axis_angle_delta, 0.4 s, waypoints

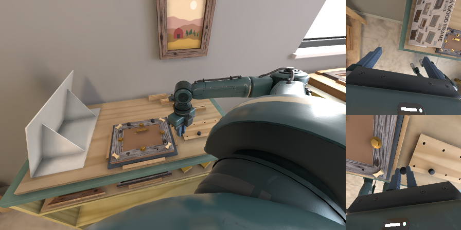R 333 -355 73, 0 0 -100, -4 -100 0, 16. L 596 253 413, 29 -19 -94, -56 -83 -1, 110. Base. Head -45 42. Camera 88 -59 522, 52 -53 -67, -71 -71 0

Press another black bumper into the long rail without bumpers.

right position: 5.8 14.9 1.6; gripper: 0.0
left position: 0.0 0.0 0.0
base: 0.0 0.0 0.0
head: 0.1 0.0
